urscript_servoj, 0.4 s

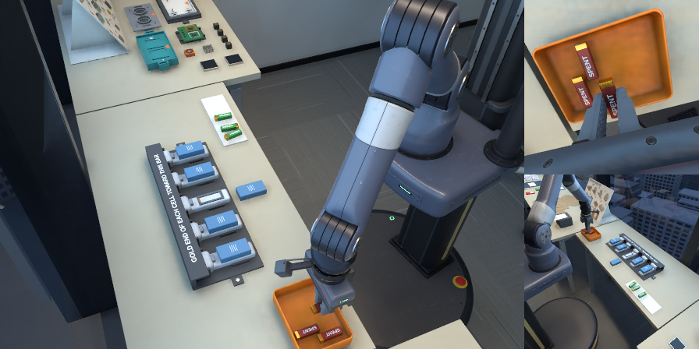R joints -24 52 85 0 43 37, 495 197 60, 0 -1 -100, -21 -98 1, 15. Torso joints 530. Base. Camera 863 532 933, -38 -57 -73, -83 55 0
servoj([-0.4265, 0.9160, 1.4761, -0.0051, 0.7553, 0.6372])
rq_move(220)
set_torso([0.530])
set_base([0.000, 0.000, 0.0000])

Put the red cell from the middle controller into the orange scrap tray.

servoj([-0.4225, 0.9234, 1.4744, -0.0053, 0.7497, 0.6331])
rq_move(232)
